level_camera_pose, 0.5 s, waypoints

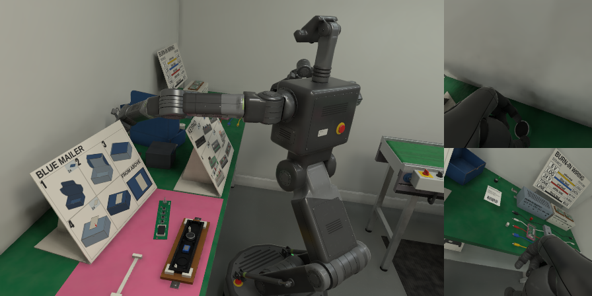R 329 504 1623, 0 100 0, -86 0 52, 18, tips 15 23 124, 15 71 125, 6 43 74, -10 40 66, -21 39 60. L -442 681 1198, -8 99 8, 74 0 67, 11, tips 15 -29 124, 16 -66 125, 7 -43 70, -10 -40 61, -21 -40 56. Base. Camera 726, 4 44 90, 100 -8 0
R582626656500600500414500552018t500500500i500500500m500500500r500500500l500500500 L390670549492599508574500567011t500500500i500500500m500500500r500500500l500500500 B500500500

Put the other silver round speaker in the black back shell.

R582626656500600500414500552019i500499500l501500499 L390668549493599508574500567000t501495499i500505499m500499496r500499498l500500498
